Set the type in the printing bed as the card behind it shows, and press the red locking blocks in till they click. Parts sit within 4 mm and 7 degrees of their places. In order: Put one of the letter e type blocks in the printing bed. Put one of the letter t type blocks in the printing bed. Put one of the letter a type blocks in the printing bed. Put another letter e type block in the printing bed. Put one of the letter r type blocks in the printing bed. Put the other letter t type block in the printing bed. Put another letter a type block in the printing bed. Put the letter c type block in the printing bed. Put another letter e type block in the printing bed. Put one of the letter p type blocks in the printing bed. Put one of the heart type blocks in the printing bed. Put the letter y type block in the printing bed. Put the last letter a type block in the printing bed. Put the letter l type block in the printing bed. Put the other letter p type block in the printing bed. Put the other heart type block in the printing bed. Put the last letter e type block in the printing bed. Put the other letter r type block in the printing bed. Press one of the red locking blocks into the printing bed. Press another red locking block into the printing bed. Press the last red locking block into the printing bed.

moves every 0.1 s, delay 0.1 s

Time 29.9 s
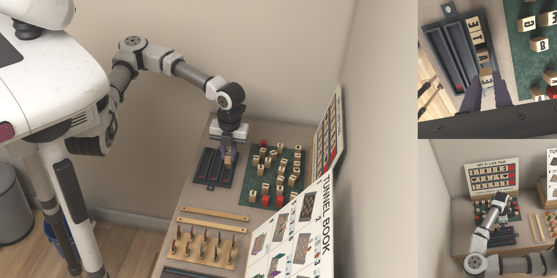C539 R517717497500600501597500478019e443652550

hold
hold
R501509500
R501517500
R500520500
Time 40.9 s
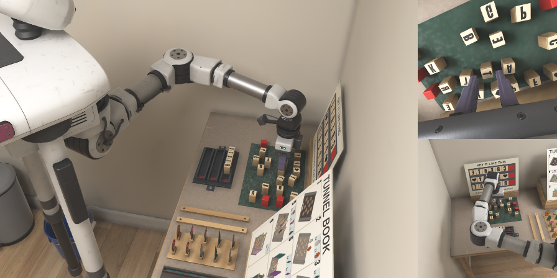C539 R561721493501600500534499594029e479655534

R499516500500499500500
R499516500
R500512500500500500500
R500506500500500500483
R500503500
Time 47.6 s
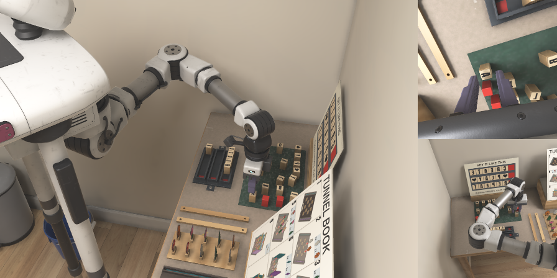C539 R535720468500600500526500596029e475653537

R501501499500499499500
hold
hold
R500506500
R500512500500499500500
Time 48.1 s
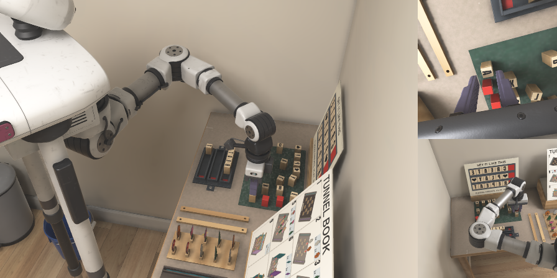C539 R536721467501600500524499597029e476654536

R500516500
R500515500
R499511500
R499507500500500500483
R500503500
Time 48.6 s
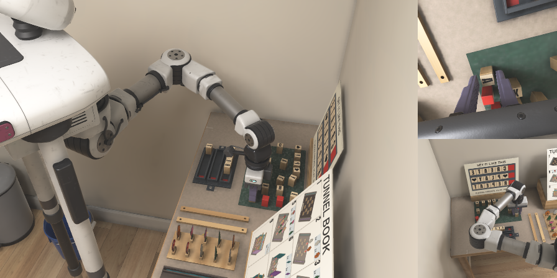C539 R536728467501600500523499597029e476657536

hold
hold
R500499500
R500492500
R500484500500500500504
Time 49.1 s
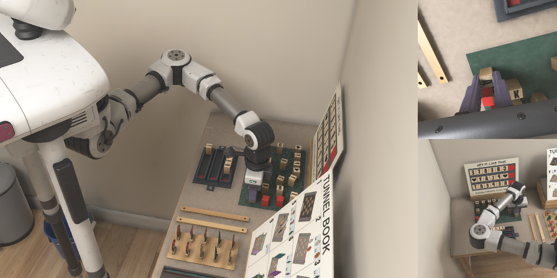C539 R536728467501600500523499597019e476657536

R500476500
R499472501500501500500
R496477506500506500500
R491485513500512500500
R481492526500523500500
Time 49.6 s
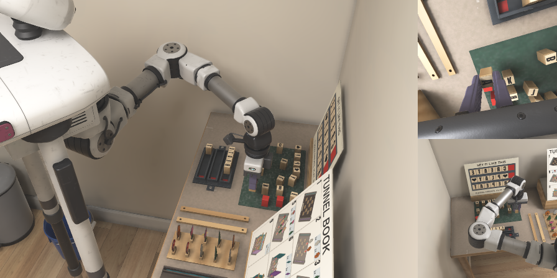C539 R535716469501600500529499596019e474652537

R472494537500535500500
R465496548500545500500e445507526
R461498554500551501500e435510526
R458500557501553501500e431511521
R458501555501553500500e429510515
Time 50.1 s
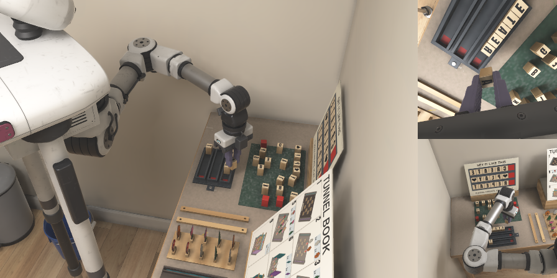C539 R519714491501600500585499553019e451653548

R462501550501549500500
R468503544500543501500
R477507532500531501500
R486509520500519501500
R493506509501509500500
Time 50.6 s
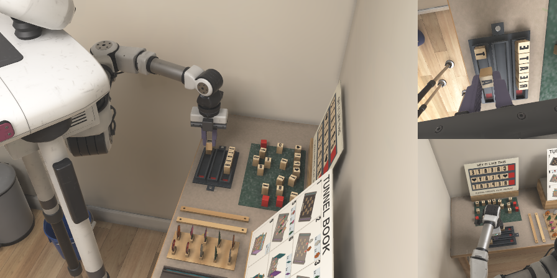C539 R502716514500600500599500484019e420658552

hold
R500500500
hold
hold
hold
R500508500
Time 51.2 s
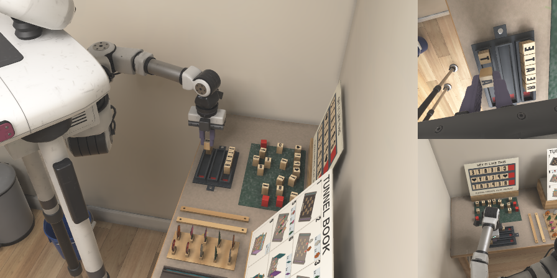C539 R501717515500600501598500479019e417659552

R501517501
R501520501
R501518501
R500514501
R500510501
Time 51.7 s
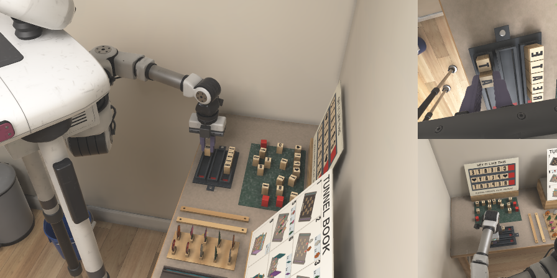C539 R502725516500600501598500479019e418662552

R500506502
R501503501
R500502501
hold
hold
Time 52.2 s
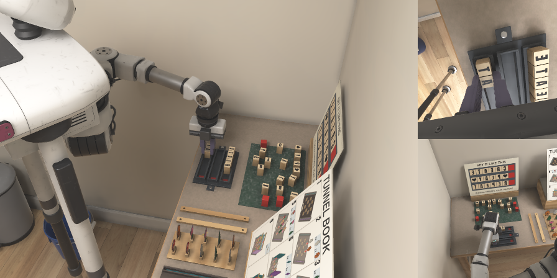C539 R502727516500600501598500479019e418664552

R500500500500500500510
hold
hold
hold
R500498500
R500489500
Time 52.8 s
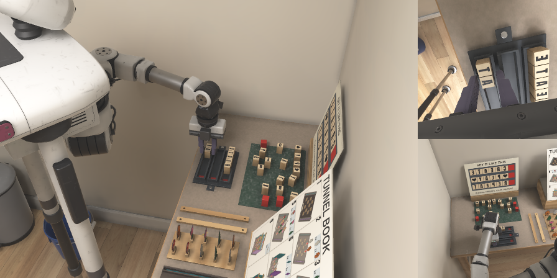C539 R502727516500600501598500479029e417664552

R501481501
R506481501500496500500
R513487502500490501500
R526493503500481501500
R539496504500472500500
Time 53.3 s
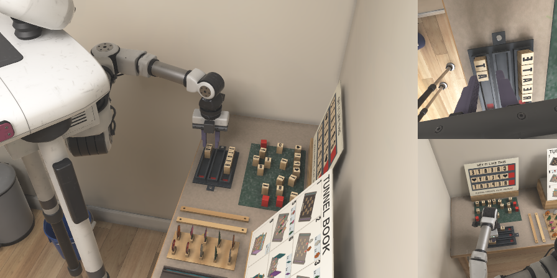C539 R505720517500600501599500488029e420660552

R550497505500464500500e546500498
R556497506500459500500e551502495
R559498506500457500500
R559499506501457499500
R559500507501457499500
